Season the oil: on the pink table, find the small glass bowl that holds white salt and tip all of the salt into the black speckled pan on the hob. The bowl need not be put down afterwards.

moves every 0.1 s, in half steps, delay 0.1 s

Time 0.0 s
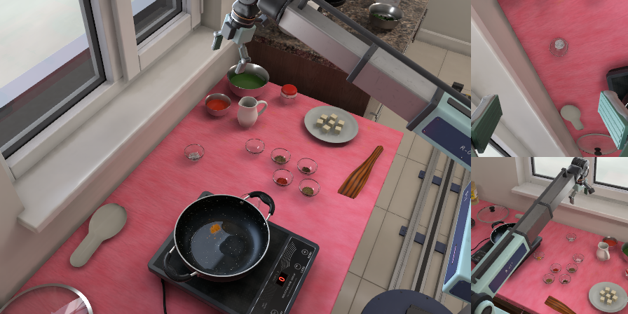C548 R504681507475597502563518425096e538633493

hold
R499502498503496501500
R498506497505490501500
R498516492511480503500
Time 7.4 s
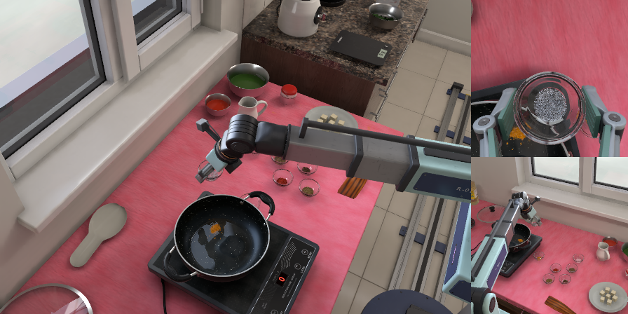C548 R495725439468590529568500574065e538675418

R540500347476542479500
R534504360467544475500
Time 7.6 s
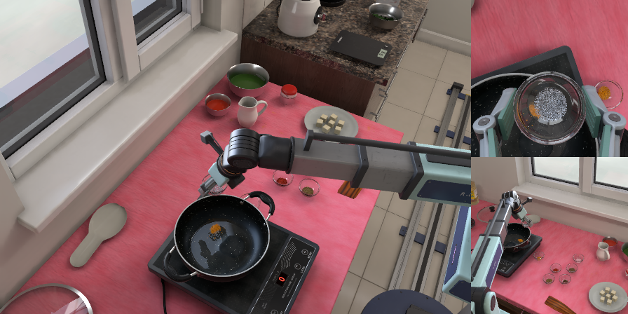C548 R497724429472591529573500569065e538673408

R529506374462544474500
R521508397454542473500
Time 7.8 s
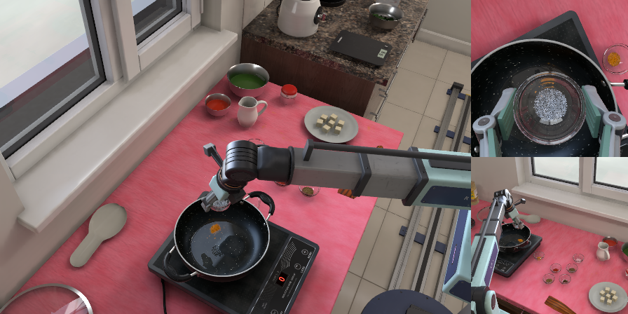C548 R501724413483595524582500557065e536672399

R515506415453542474500
R508506435450542478500
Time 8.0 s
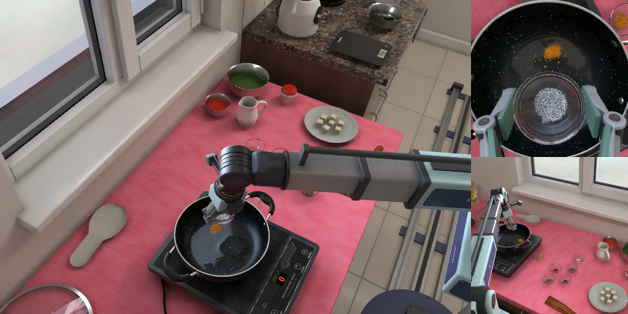C548 R503725404492599515589500546065e533671396

R502504452449542481500
R498504469447540485500
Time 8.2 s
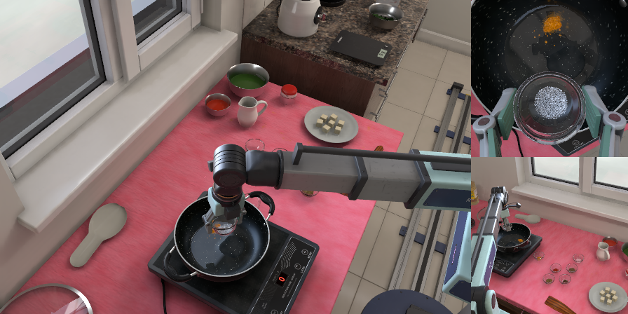C548 R504725398499600502594500535065e529670397

R494500485445538486500
R491500496443538489500
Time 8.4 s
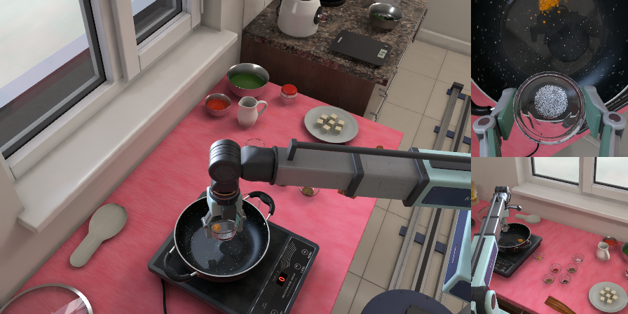C548 R504726395503599488597500524065e527671401

R490498503442536492500
R491498508441532495500
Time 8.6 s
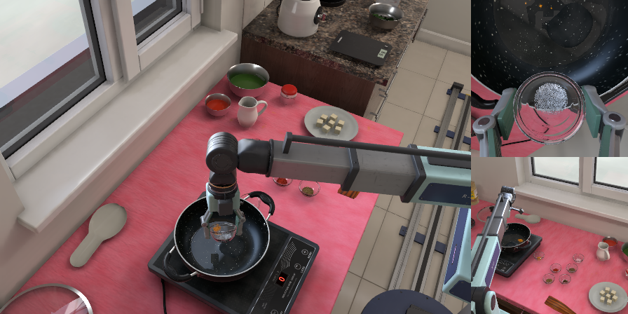C548 R503726394504596472599500514065e526673408

R493496511439530499500
R494496513438524501500
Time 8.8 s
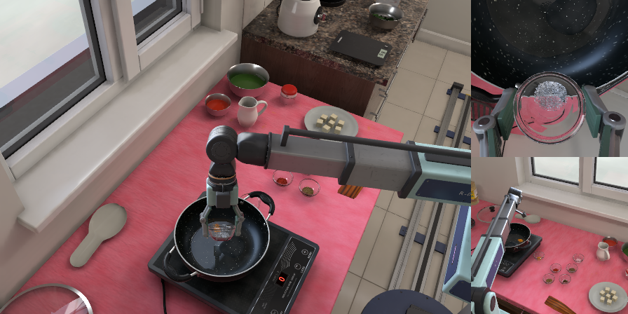C548 R503726394502590457600500504065e526675416

R496496514438520501500
R498494513441512502500
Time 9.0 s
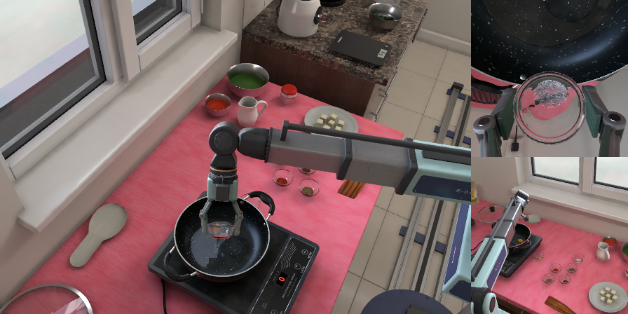C548 R502726395499584446600500498065e528680424

R500496512445506502500
R500496512449504504500
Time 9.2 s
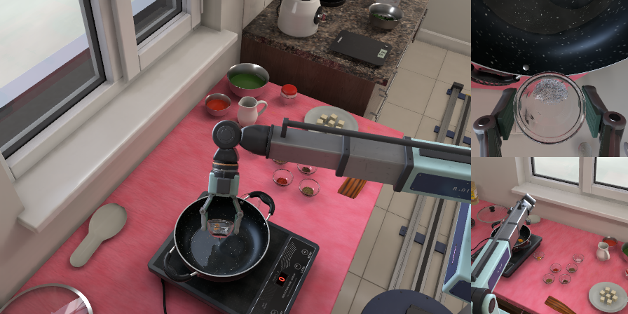C548 R502725396494570429600500492065e530685431

R500496512454502504500
R500494512456500505500
